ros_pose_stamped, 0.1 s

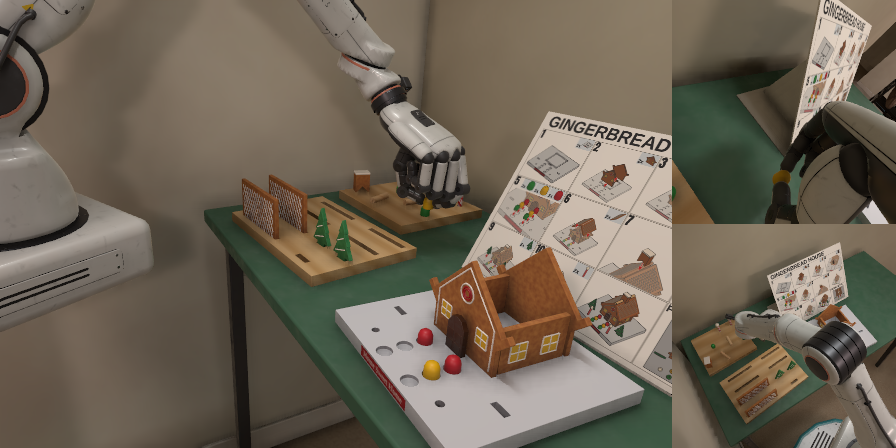R 641 -278 863, 2 -1 -100, -2 -100 1, 5, tips 24 46 154, 25 82 157, 9 62 99, -14 58 88, -31 57 79. Base. Camera -171 -673 1181, 74 55 -37, 61 -80 3
pose: {position: {x: 0.6414, y: -0.2783, z: 0.8628}, orientation: {x: 1.000, y: -0.010, z: 0.009, w: 0.007}}
gripper: {position: 0.0051}
thumb: {thumb_x: 0.0243, thumb_y: 0.0458, thumb_z: 0.1543}
index: {index_x: 0.0255, index_y: 0.0822, index_z: 0.1571}
middle: {middle_x: 0.0093, middle_y: 0.0624, middle_z: 0.0991}
ring: {ring_x: -0.0140, ring_y: 0.0579, ring_z: 0.0881}
little: {little_x: -0.0305, little_y: 0.0567, little_z: 0.0794}
base: {forward: 0.0000, left: 0.0000, turn_left: 0.000}

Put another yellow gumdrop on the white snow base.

pose: {position: {x: 0.5885, y: -0.2949, z: 0.8654}, orientation: {x: 0.995, y: -0.098, z: -0.001, w: 0.005}}
gripper: {position: 0.0015}
thumb: {thumb_x: 0.0245, thumb_y: 0.0481, thumb_z: 0.1535}
index: {index_x: 0.0258, index_y: 0.0809, index_z: 0.1556}
middle: {middle_x: 0.0092, middle_y: 0.0620, middle_z: 0.0994}
ring: {ring_x: -0.0142, ring_y: 0.0575, ring_z: 0.0887}
little: {little_x: -0.0301, little_y: 0.0567, little_z: 0.0792}
base: {forward: -0.0003, left: 0.0000, turn_left: 0.000}
